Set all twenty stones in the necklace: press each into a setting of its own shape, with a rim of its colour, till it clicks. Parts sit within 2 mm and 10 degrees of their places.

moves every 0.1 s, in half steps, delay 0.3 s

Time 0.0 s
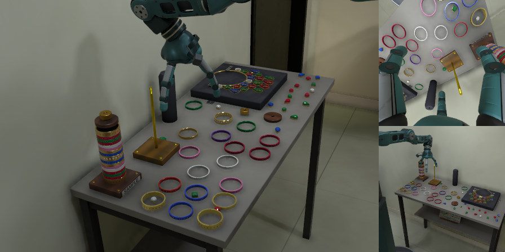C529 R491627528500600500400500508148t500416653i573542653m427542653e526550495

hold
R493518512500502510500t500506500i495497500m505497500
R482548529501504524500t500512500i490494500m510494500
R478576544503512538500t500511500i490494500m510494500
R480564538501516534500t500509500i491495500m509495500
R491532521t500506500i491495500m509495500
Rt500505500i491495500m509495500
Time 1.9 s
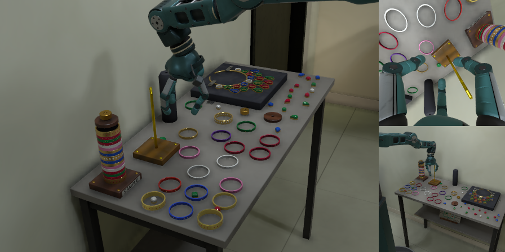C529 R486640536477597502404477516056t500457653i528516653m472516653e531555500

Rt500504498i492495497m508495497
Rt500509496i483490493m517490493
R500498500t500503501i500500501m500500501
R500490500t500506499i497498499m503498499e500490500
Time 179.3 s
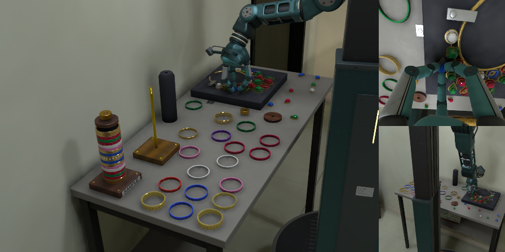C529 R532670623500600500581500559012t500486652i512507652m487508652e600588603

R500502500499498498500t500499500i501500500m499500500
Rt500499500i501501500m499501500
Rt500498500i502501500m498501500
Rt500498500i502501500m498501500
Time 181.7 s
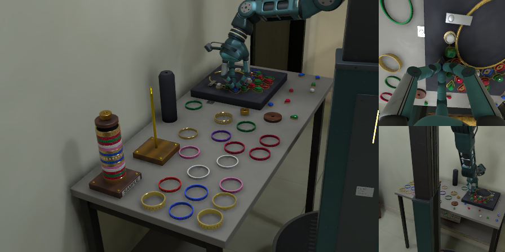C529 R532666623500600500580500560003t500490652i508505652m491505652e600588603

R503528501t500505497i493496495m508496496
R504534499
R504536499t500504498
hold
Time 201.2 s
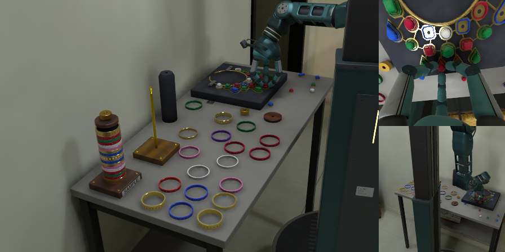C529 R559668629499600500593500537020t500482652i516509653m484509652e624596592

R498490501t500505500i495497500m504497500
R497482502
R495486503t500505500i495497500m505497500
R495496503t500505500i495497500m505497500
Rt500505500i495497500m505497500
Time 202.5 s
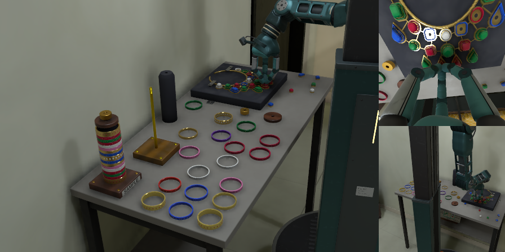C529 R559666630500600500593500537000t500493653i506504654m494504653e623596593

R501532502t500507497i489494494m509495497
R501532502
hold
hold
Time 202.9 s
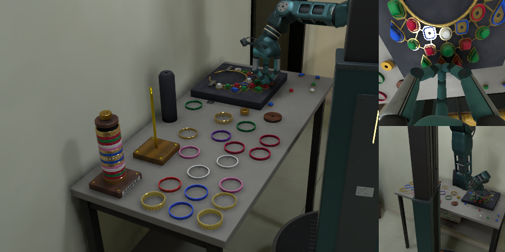C529 R559667629499600500593501537000t500492653i507504654m494503651e623595593

R497508502
R496486501501498497500
R498476489499496498500t500508496m509495496
R504472471500492500500t500509496i488493493m511494494
R514482442500484500500t500510495i487492492m512493493
R519494421500478500500i486492491m513493492
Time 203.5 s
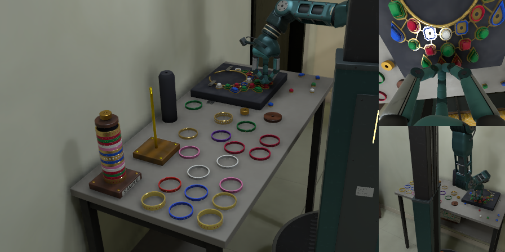C529 R559666629500600500593500537000t500492653i506504654m494503653e623596593

R518510417500474500500t500511494i485491490m514492491
R514522425500474500500t500512493i484491489m515491490
R508532448498482501500t500510495i487492492m512493493
R505536475498490501500t500504498i494496496m505497497
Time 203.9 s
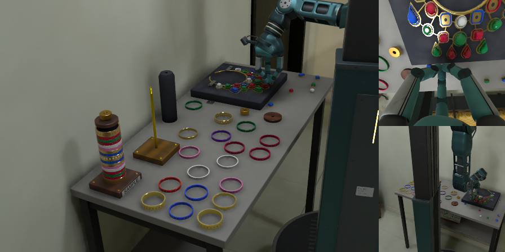C529 R561662619500600500588500547000t500493653i506504654m494503653e628596588

R503526491
hold
Rt500504497
Rm505497497
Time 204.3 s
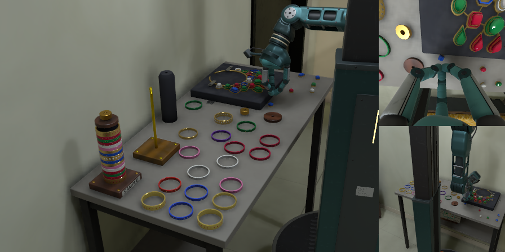C529 R563668607500600500581500559000t500493653i506504654m494503653e633597584

hold
hold
Ri494497496
Rt500504498
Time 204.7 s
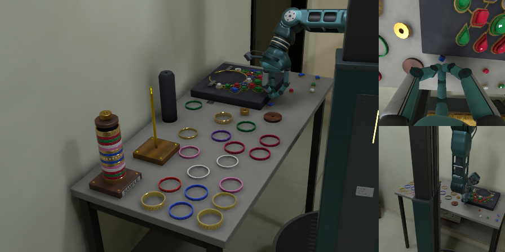C529 R563670607500600500581500559000t500492653i507504654m494504653e633597584

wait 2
R492514503
R489526505
R491526504
R496520501m504497497
R499514498
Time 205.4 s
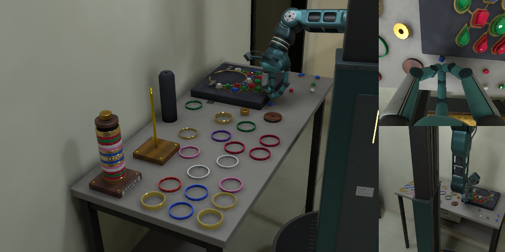C529 R562671607500600500581500559000t500492653i507504653m494504653e631597585

R503510498
R509506496i495497497
R516504491
R519502489t500506497i491495495m508496496
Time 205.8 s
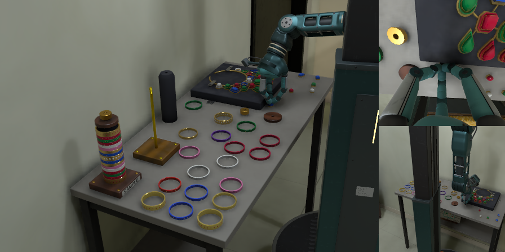C529 R561675608500600500581500559000t500492653i507504653m493504652e630596586

R521502488
R523502487t500507497m508495496
R523502487i490494495
R514502493
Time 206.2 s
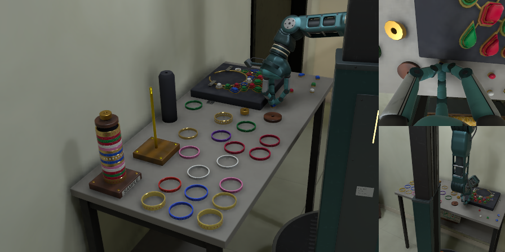C529 R564675606499600500581500559000t500492652i507504653m494504652e632597585

Rm509495496
hold
Rt500507497
hold
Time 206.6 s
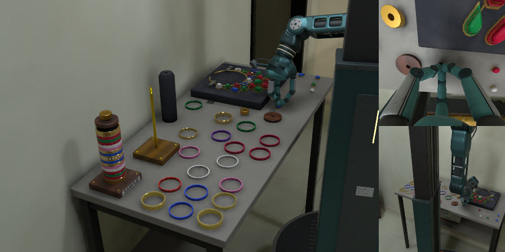C529 R567675604499600500581500559000t500492653i507504653m494504653e636597583

hold
R503484501t500505497i492495495m507496496
R503468501502496499500t500495499i502501498m498501498
R500468500500484500500t500485500i512507499m487507500
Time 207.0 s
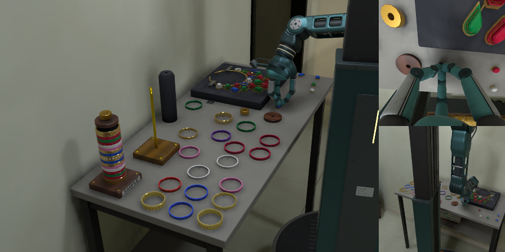C529 R567675604499600500581500559000t500492653i507504654m494504653e636597583

R500482500500476500500t500483500i516509499m484509500
R498492501500478500500t500487500
R497498502500484500500
R498500501500490500500
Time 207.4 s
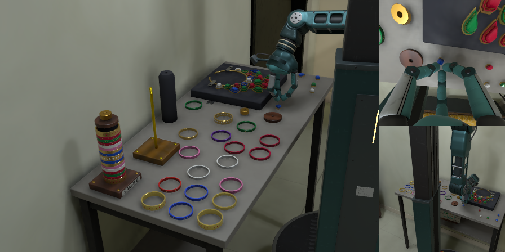C529 R568670604500600500575500567020t500480653i515509652m485509652e636597582

hold
hold
hold
hold
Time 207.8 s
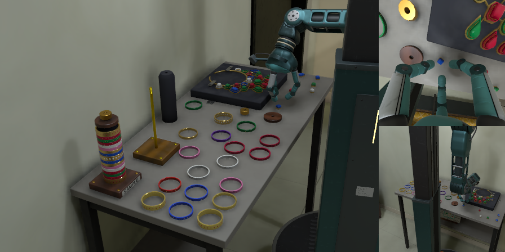C529 R567670604499600500569500572036t500474652i523513652m478513653e635597583

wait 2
R497516499499508498500t500504500i496498500m505497500
R496532498499514498500
R498536497t500504500i496498500m505497500
R499532498500504500500t500504500i496498500m505497499
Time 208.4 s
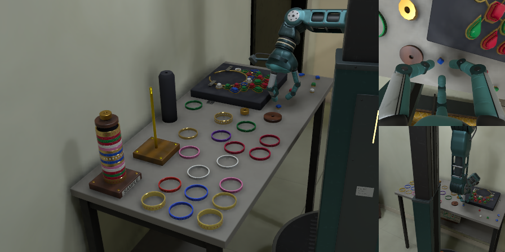C529 R567671604500600500571500571034t500475652i522513652m479512653e634597583

R497524499t500504500i496498500m505497500
R500514500t500504500i496498500m505497500
R500506500t500504500i496498500m504498500
Rt500504500i496498500m505497500
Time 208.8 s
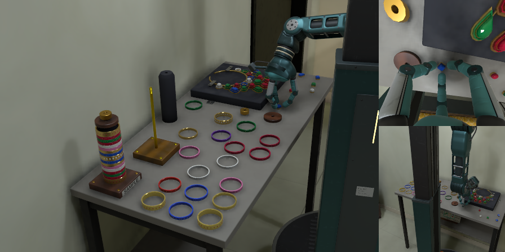C529 R567678604501600500574500567021t500480652i517510652m485509652e633597584

Rt500499500i498499500m501500500
Rt500503498i496498497m505497497
Rt500506497i492495495m508495495
Rt500507497
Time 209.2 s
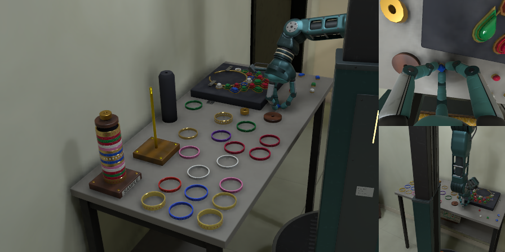C529 R567678604500600500574500567016t500483653i515509653m488507653e632597584

hold
hold
R500466500500498500500
R498434504500496500500
R485426520500488500500
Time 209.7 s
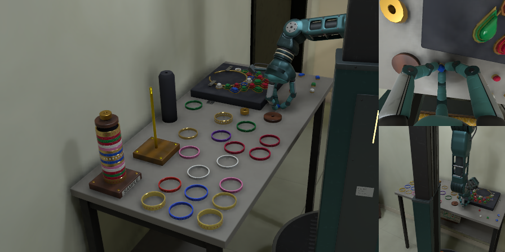C529 R567678604500600500574500568014t500483652i514508652m489507652e632597584

R471436539500480500500
R455460558500478500500
R444484567499478498500
R440496575499478498500
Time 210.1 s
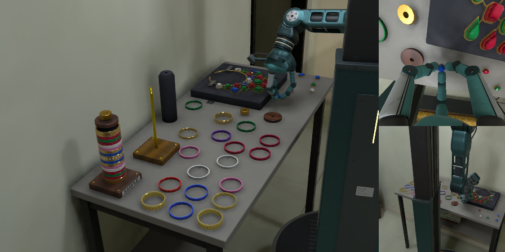C529 R565666606500600500569500572014t500483652i514508652m489507652e631597586

R442500574500476500500
R445500572500476500500
R446498569500476500500
R455500558500480500500
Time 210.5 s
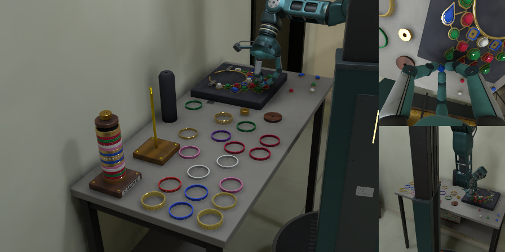C529 R553663621500600499557500582014t500483652i514508652m489507652e613593599

R468504542500486500500
R483504521500492500500
hold
hold
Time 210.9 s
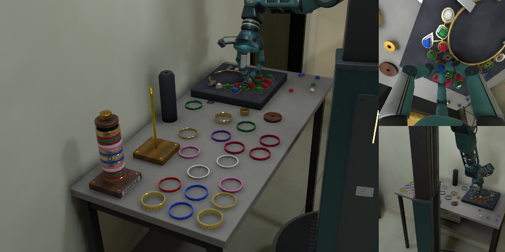C529 R544663633500600499544501590014t500483652i514508652m489507652e601586610

hold
hold
hold
R503514501503500501500
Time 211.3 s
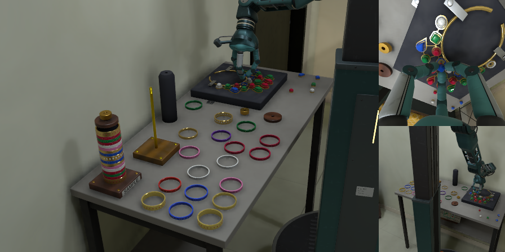C529 R541663636500600499540501591014t500483652i514508652m489507652e597583614

R506528501
R504528499
R501520502
R500516500i494495497m507495496
